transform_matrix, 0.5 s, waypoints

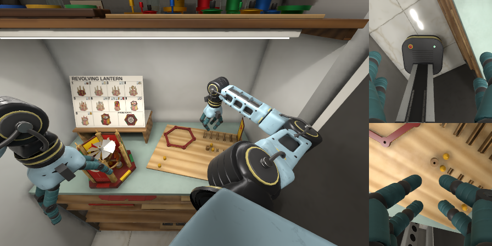R 244 -597 1012, 5 -6 -100, -66 -75 1, 19, tips 19 -18 131, 19 18 131, -19 18 131, -19 -18 131. L 403 -80 1114, 0 0 -100, 0 -100 0, 112, tips 19 66 131, 19 -66 131, -19 -66 131, -19 66 131. Base. Head -60 39. Camera 95 -77 1459, 39 -67 -63, -86 -50 0
right matrix: 0.748 -0.662 0.050 0.244 -0.659 -0.749 -0.061 -0.597 0.078 0.012 -0.997 1.012; gripper: 0.019; thumb: 0.019 -0.018 0.131; index: 0.019 0.018 0.131; middle: -0.019 0.018 0.131; ring: -0.019 -0.018 0.131
left matrix: 1.000 0.000 -0.003 0.403 0.000 -1.000 0.001 -0.080 -0.003 -0.001 -1.000 1.114; gripper: 0.112; thumb: 0.019 0.066 0.131; index: 0.019 -0.066 0.131; middle: -0.019 -0.066 0.131; ring: -0.019 0.066 0.131
base: 0.000 0.000 0.000
head: -1.044 0.684

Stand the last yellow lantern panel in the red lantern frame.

right matrix: 0.326 -0.945 -0.005 0.101 -0.942 -0.325 -0.088 -0.776 0.081 0.033 -0.996 0.996; index: 0.019 0.018 0.130
left matrix: 1.000 0.000 -0.002 0.403 0.000 -1.000 0.003 -0.080 -0.002 -0.003 -1.000 1.114
head: -1.041 0.685
